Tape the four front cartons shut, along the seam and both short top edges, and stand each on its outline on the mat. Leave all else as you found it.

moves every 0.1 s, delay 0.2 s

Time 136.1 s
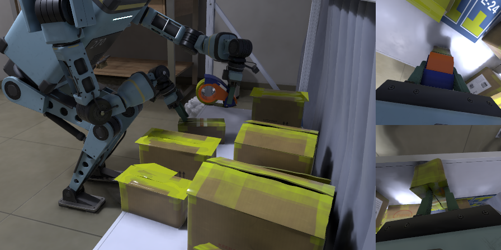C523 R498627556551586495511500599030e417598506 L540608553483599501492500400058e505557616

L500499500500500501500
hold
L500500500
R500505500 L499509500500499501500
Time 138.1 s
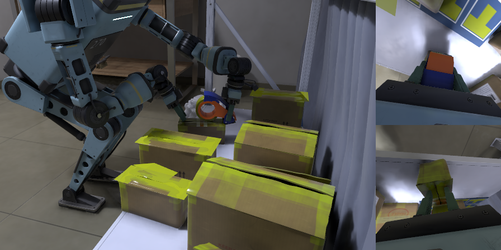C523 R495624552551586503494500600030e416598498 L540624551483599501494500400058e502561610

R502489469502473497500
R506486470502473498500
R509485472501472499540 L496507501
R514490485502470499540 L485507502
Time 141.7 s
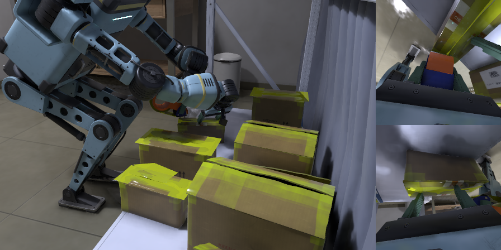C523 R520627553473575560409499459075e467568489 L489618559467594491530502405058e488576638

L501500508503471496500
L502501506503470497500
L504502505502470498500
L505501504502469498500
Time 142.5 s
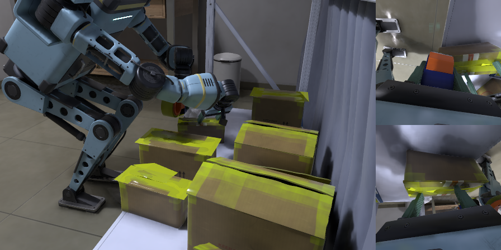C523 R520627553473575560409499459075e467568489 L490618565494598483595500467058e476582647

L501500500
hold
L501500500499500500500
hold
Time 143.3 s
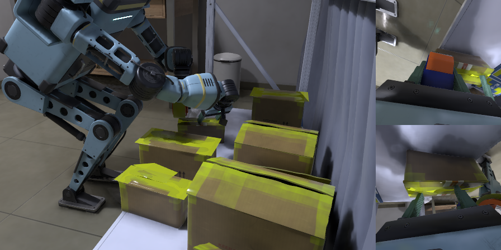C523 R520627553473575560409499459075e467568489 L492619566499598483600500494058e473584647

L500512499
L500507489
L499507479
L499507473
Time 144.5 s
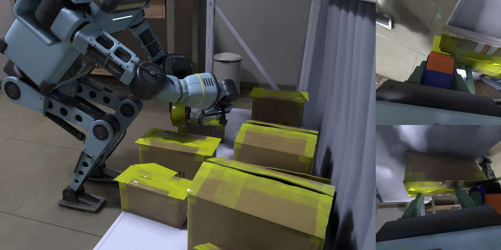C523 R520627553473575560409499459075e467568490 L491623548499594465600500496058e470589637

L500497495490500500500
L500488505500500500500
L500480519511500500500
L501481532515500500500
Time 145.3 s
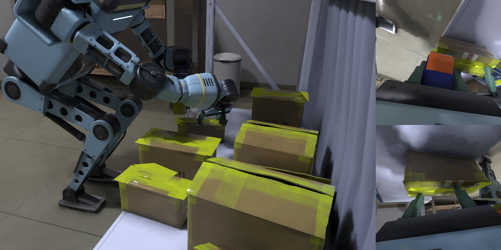C523 R520627553473575560409499459075e467568490 L491616561499596471600500496058e470585647

R486485487500507499500e482511460 L531498517505500500500
R480483487501514499500 L535499508503500500500
R474490491501519500500 L534499504
R474494493500523500500 L536499501
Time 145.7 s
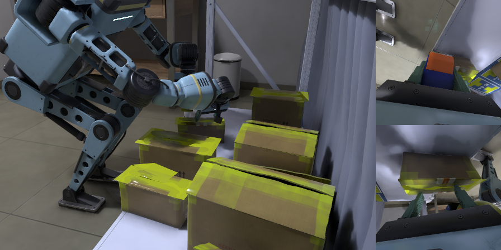C523 R516623550479576561406500467075e463571481 L500615573499598481600500496058e474580653

R476496495500524500500 L541499500500498499500
R483498496501526500500 L541500498
R492499499501527500500 L541500496
R498501501501528500500 L540501494
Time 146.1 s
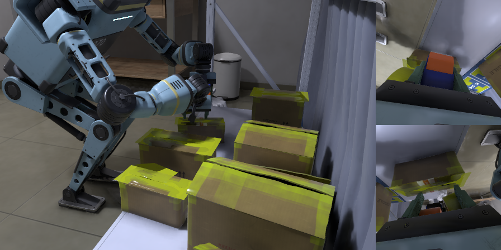C523 R506620547502576565400501502075e447578464 L517615573499598482600500496058e481577650

R502502501501528500500 L537502490
R503505506500521500500 L527502490
R502508515500510500500 L512503492
R500510521 L502504494
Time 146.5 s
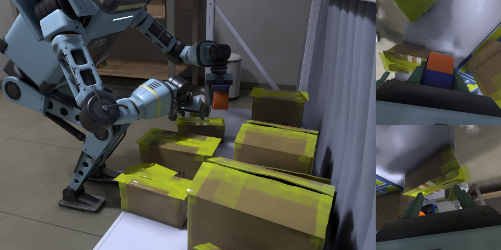C523 R505621547528575559409501542075e434584462 L533615569499598482600501496058e489574642

R500512519 L499505495
R500513512 L499505495
R500514505 L500505495
R500511501 L500503496
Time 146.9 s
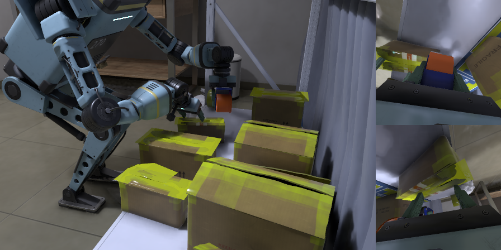C523 R506625555531575558412501547075e434588469 L535617567499598482600500496058e490574638

R499509500 L500501498
hold
hold
hold
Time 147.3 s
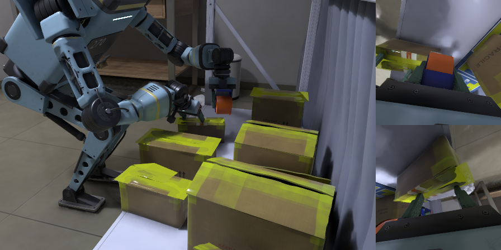C523 R506627556532575559412501547075e433588470 L535618565499598482600500496058e490574636

hold
hold
L500500500501500500500
hold
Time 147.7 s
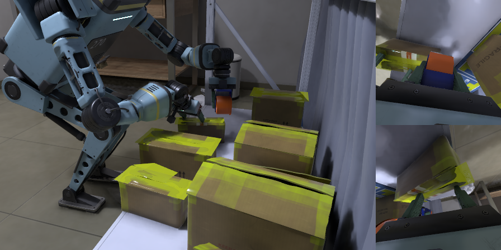C523 R506627556532575559412501547075e433589470 L535618565499598482600500496058e490574637

hold
hold
hold
hold
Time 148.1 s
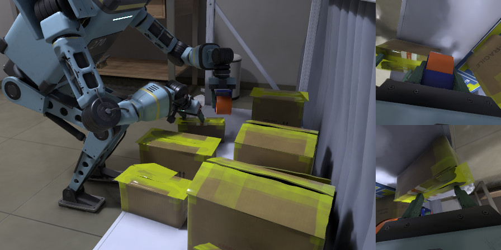C523 R506627556532575559412501547075e433589470 L535618565500599483600500496058e490574636

hold
hold
L501502500
L501508499
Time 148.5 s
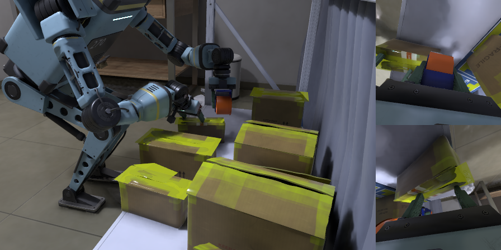C523 R506627556532575559412501547075e433589470 L535618565500599483600500496058e490574636

R499508499 L502515498499499500500
L502516499
L500513498500500500500
L500507488
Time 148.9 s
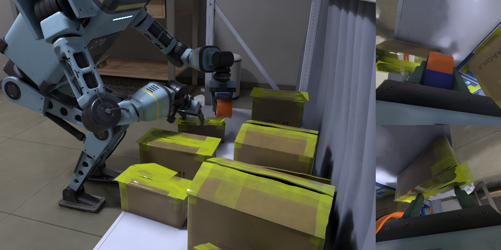C523 R506627556532575559412501547075e433589470 L535623565499598482600500497058e489575636

L500507479
L499507475
L499506474
L499506474
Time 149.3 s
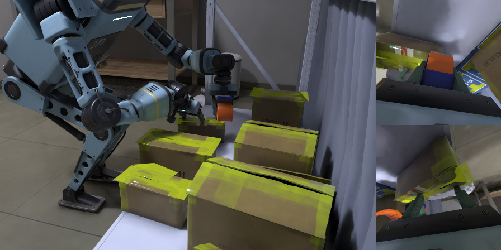C523 R506627556532574559412501547075e433589470 L535624558499598482600500497058e490575631

L499506475499500500500
L499507483491500500500
L499508491483500500500
L500507497482499500500
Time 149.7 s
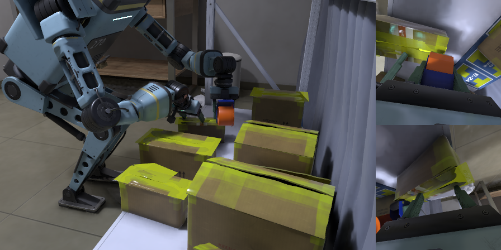C523 R506627556532574559412501547075e433589470 L535623546499598479600500496058e491575621

L500505496484500500500
R499508500 L500502495487500500500
R499506499 L500497497490500500500
R500495491498503502500 L500486507501500500500
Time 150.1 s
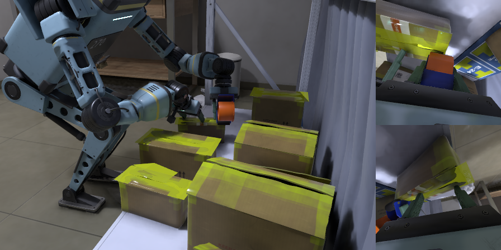C523 R506627556532575559412501547075e433589470 L535623545498590456600500497058e486579627

R501482482497507503500 L500473520512500500500
R502471477497511502500 L501469531516500499500
R502470475496513503500 L501474539516500500500
R502472473495516504500 L501476542515500500500
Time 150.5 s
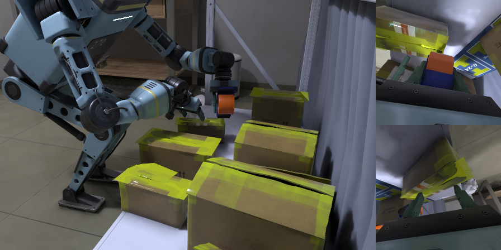C523 R506621550534577554415500553075e433588468 L535616550499592462600500497058e488578631

R502476473495517503500 L501478539513500500500
R500486483497511502500 L501486525508500500500
R500496495499504501500
hold
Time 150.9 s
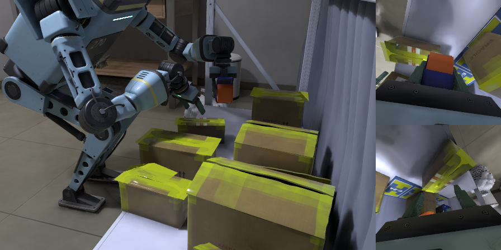C523 R507610539542582540430501572075e432587465 L536606567500598481600499497058e492571638

hold
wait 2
R500500501
hold
R500501501
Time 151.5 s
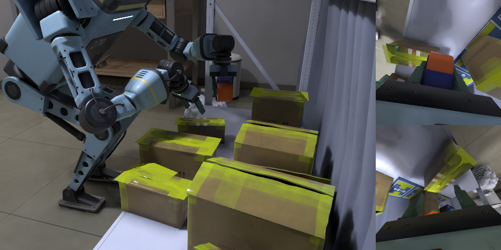C523 R507610539542582539431500573075e432587465 L536606568500598482600500497058e493570639

hold
hold
hold
R500482484497485491481 L490491497497489508500
R500464468493471483500 L480483494493477515500e496504500
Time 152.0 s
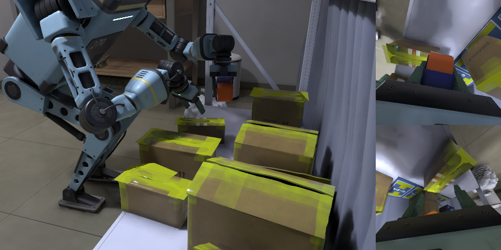C523 R507610539542582539431500573075e432587465 L536606568500598482600500497058e493570639

R500458462492466480500 L477480491492474517500e497501506
R501459465492465479500 L478482490492474517500e495503505
R503459469492465479500 L478482487492474517500e492507501
R506461475492465479500 L478484483491474517500e493506503
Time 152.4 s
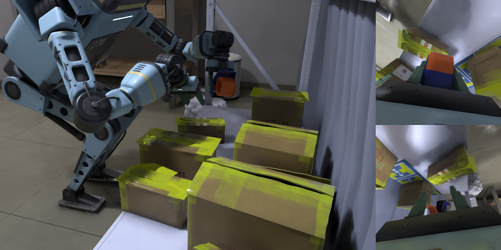C523 R506598529543577547413522544056e432577449 L529600566489596473596517523058e492571640

R511464482492465479500 L479487477491475517500e492508500
R515466489491465479500 L479489473492475517500
R520468497491465479500 L478491467492474516500
R523471505492464479500 L479494464492475516500
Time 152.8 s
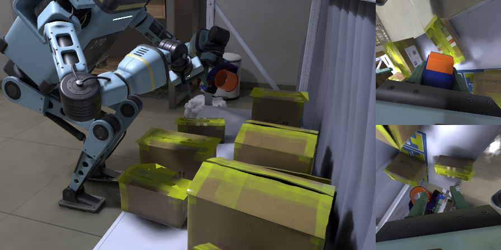C523 R509581518537571560415552491056e433561435 L519593559480587455573544553058e488574640

R526473510491464478500 L481499463493478515500
R527476513491465479500 L483503463494480513500
R523491519493473484500 L485508465495485509500
R517506522496483489500 L488512470496489506500
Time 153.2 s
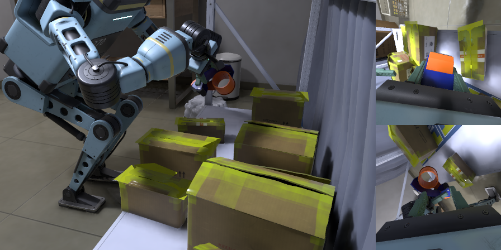C523 R519568518525570568453570445056e447554438 L510591543480576439536564568058e481583633

R508508515498492495500 L494508483498494503500
R502503505 L497502494
R500500500
hold
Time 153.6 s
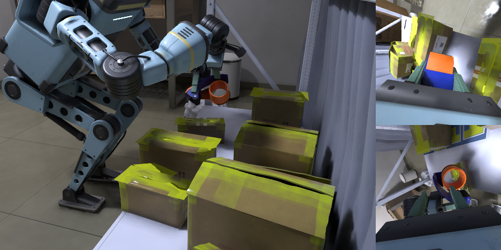C523 R526567526516571569484571431056e458552447 L505594531483571431517571569058e474588626

hold
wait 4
R502512512
R505524524
R506528527
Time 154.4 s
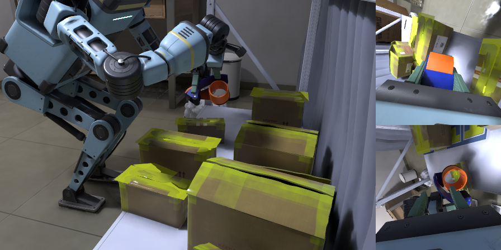C523 R526567526516571569484571431056e458552447 L505594531483571431517571569058e474588625

R505526525 L500500500
R504522521
R503517517499500500460
R503510509499500499460
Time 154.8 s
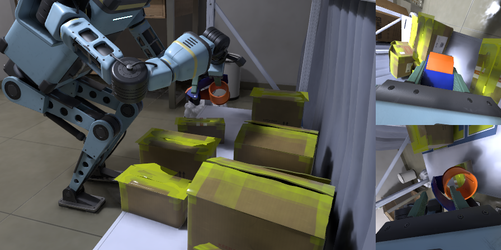C523 R529578537516571569484571431056e460558455 L505594531483571431517571569058e474588625

R501503503500500499460
R499499504501500500464
R499498504
hold
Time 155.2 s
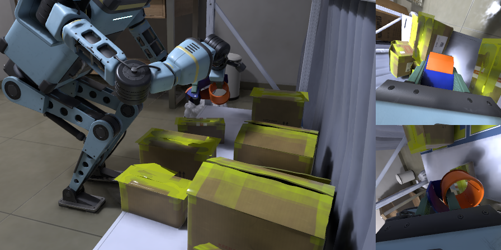C523 R530583541517572568485570430034e461560458 L505594531483570431516571569058e474588626

hold
L500500498500501499527
L499500498
hold
L500500500501500500500
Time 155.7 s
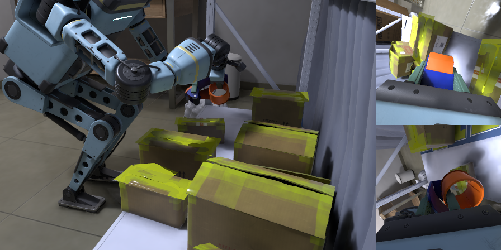C523 R530583541516571568486570430033e461560458 L505594531483570431516571568063e473588626

hold
L500498502
L502489511
L506478521
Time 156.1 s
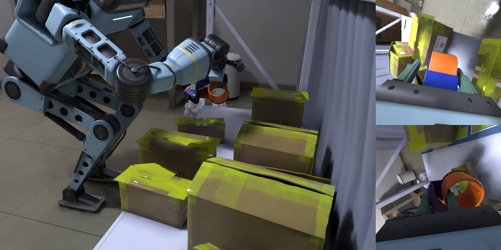C523 R530583542517571568484570431033e461560458 L505594531483571431517571569085e474588625

L507473526
L506473526
L506473526
R499500499 L505476527501502499479
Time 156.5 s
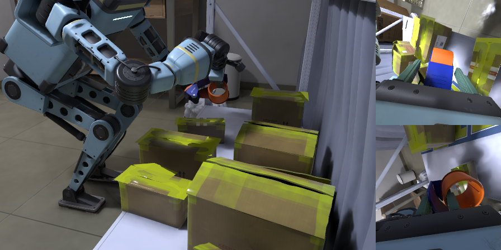C523 R530583542517571568484570431033e461560458 L507586539483571432517570569085e477586630

R494501497 L501489536508513493500
R488503494 L497502548516525486500e525468538
R486504493 L495507553519530482500e530452551
R486504494 L495508554520530482500e527445552
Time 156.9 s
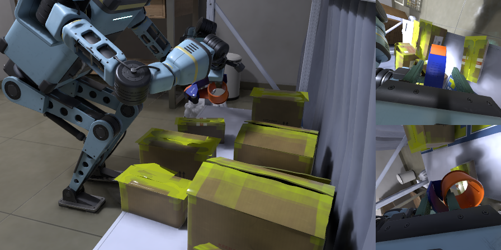C523 R529583541517571568484570431033e460560457 L508577552482575437526566571064e482581638

R486504493 L495509553519530483500e518448543
R486504493 L494510550518530484500e509458534
R486504493 L491513542516528486500e501473524
R486504494 L487516535514527487500e498480519
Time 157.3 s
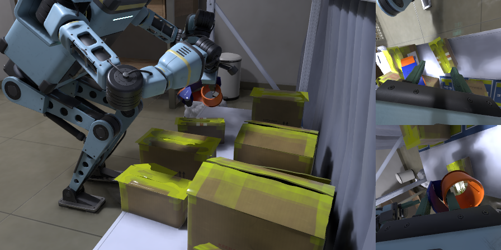C523 R522585538517571568484570431033e455562453 L506581576483594471572532562064e492559659

R486504494 L482520524510525490500e495489514
R485505493 L477524516508523493500e493500509
R486504493 L472528507505521495500
R486504493 L468532499502520497500
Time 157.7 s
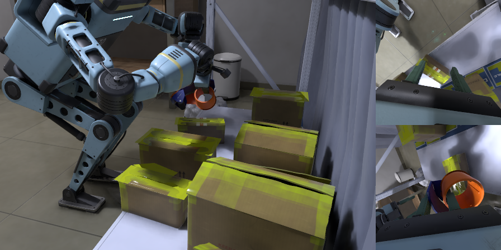C523 R516587535517571568484570431033e450563449 L500588591496600495595506531064e492550668

R486504493 L465535494501519499500
R486504493 L464536493501519500500
R486504493 L463536492500519500500
R487504494 L465533493500517500500
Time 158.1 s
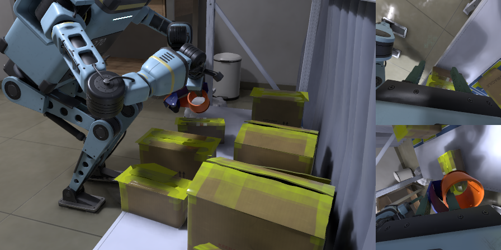C523 R510589532517571568484570431033e444564444 L487602592500600500600500500064e488556668

R492503496 L478520495500511500500
R497500499 L493507498
hold
hold
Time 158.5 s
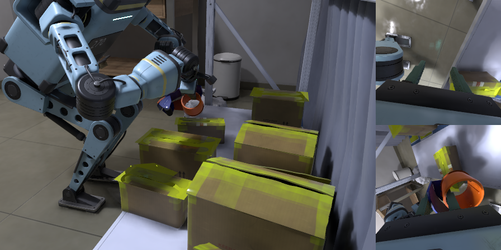C523 R505590530517571568484570431033e440564441 L473614589500600500597500476064e484564665

hold
B500502500
B499504499
B499506497
B498509496
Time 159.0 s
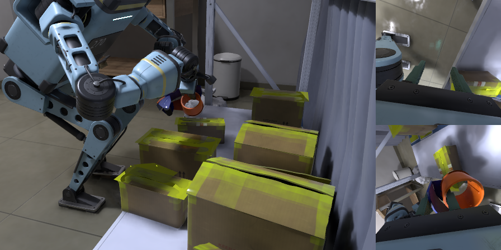C523 R504590530517571568484570431033e440564442 L473615589500600500597500476064e483564666

B498511496
B497514495
B496516494
B496518493
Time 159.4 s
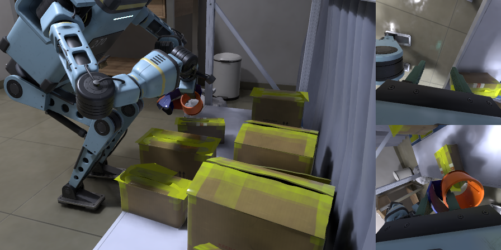C523 R504590533517571568483570431033e439564445 L474615592500600500597500475064e485564668

B496521492
L500500500 B495523491
B495525490
B495527490
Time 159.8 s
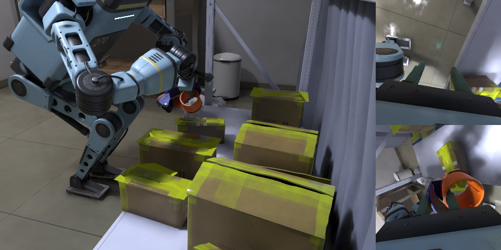C523 R504590538519571568482570431033e436564452 L474615598500600500596500473064e487564674

B494529489
B494530489
B493532488
B493533487
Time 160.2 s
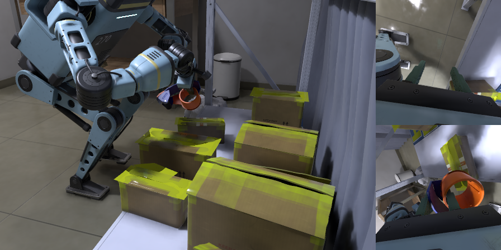C523 R503590547521571567480570432033e433564462 L476615608500600500595500470064e491564683

B493535486
B493536486
B493537486
B493537486
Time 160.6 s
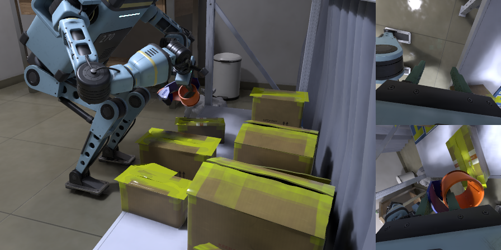C523 R503590557524571566477570433033e429564476 L478615619500600500594500466064e496564694

B492538486
B492539485
B492540485
B492540485
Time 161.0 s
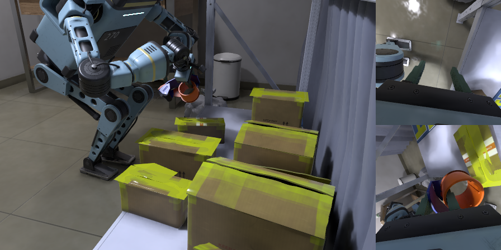C523 R503590569526571565474570434033e426564491 L481615632500600500593500462064e502564706

B492539485
B492539485
B492539485
B492538485
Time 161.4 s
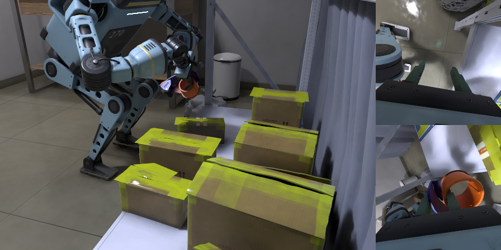C523 R504590581530571564471570435033e423564507 L485615645500600500591500458064e510564718

B493537486
B493537486
B493536486
B493535487
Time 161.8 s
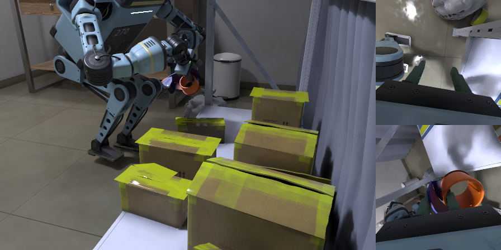C523 R505590593532571562468570437033e421564522 L489615658500600500589500454064e517564730

B493534487
B493532488
B494530488
B494529489
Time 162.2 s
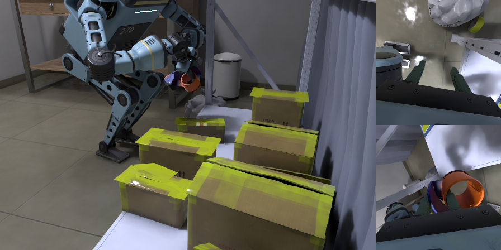C523 R507590604535571561465570438033e420564537 L494615670500600500587500450064e525564740

B494527490
B495525491
B496523491
B496521492
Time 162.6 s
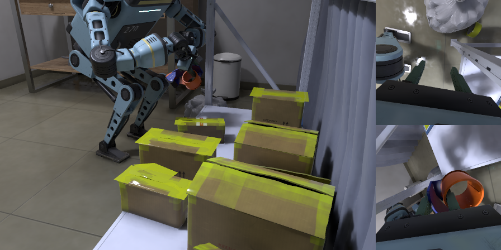C523 R509590613537571560463570439033e420564549 L497615679500600500585500447064e531564748

B496518493
B496516494
B497514495
B498511496
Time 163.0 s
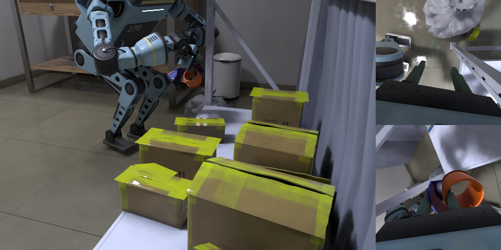C523 R510590620538571559462570440033e420564558 L501615686500600500584500445064e536564754

B498509496
B499506497
B499504499
hold
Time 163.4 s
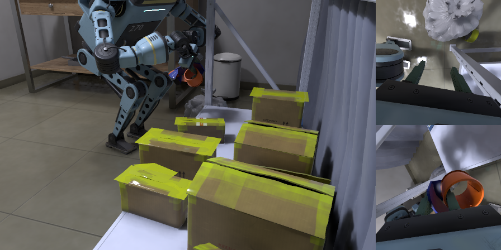C523 R511590623539571558461570441033e420564563 L502615689500600500583500444064e539564758

hold
hold
hold
L502501504
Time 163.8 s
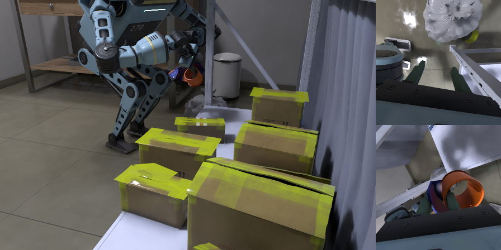C523 R511590624539571558461570441033e420564564 L503615690500600500583500444064e539564758

R500500500 L510504523502502502500
L519506541504505504500
L525506543504505504500
L528505534504504503500
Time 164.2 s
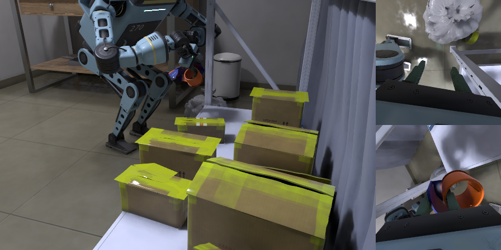C523 R511590624539571558461570441033e420564564 L505615694499600502582502443064e539562763

L535502523504504503500
L543499513503503503500
L552497503502502502500
L557496494502501502500
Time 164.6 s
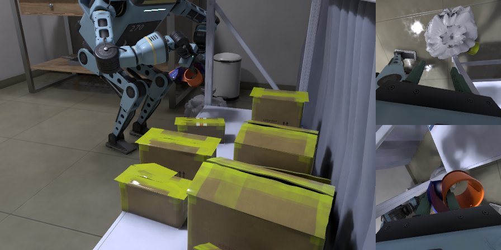C523 R512590624539571558461570441033e420564564 L517618709494599508577510437064e538548779

L558495490503501502500e513495484
L556495489502501502500
L554495489502501501500
L552498489502501501500
